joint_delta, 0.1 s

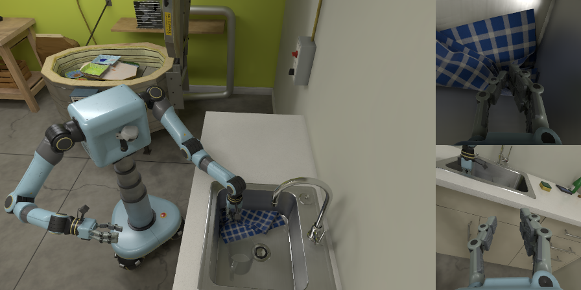R joints 3 51 120 92 -35 124, 517 -246 999, 70 69 -18, 71 -62 33, 39. L joints 64 0 38 2 -99 144, 663 232 817, -3 -4 -100, -59 -80 5, 2. Torso joints 376. Camera 1243 -339 2031, -56 47 -68, 65 76 -1

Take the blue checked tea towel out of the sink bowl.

L469529617583454499503
